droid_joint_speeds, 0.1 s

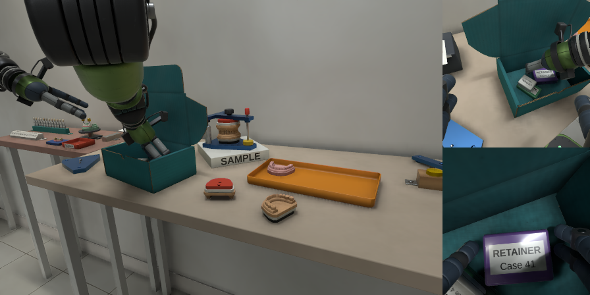R joints -25 -10 88 -10 -33 158, 464 -112 30, 29 -31 -91, -71 -70 1, 83, tips 0 -51 146, 12 50 147, -12 50 147. L joints 10 -9 101 63 -111 16, 441 88 189, 46 -68 -57, -83 -56 0, 126, tips 0 75 145, 12 -74 147, -12 -74 147. Torso joints 827. Base. Camera -229 -404 287, 94 17 -29, 16 -99 -6

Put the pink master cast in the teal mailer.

[0.00, -0.27, 0.85, 0.53, -0.64, -0.47, 0.33, 0.000, 0.000, 0.000, 0.000, 0.000, 0.000, 0.000, 0.000, 0.000, 0.00, 0.00, 0.00, 0.00, 0.00, 0.00, 0.00, 0.000, 0.000, 0.000, 0.000, 0.000, 0.000, 0.000, 0.000, 0.000, 0.000, 0.000, 0.000, 0.00]
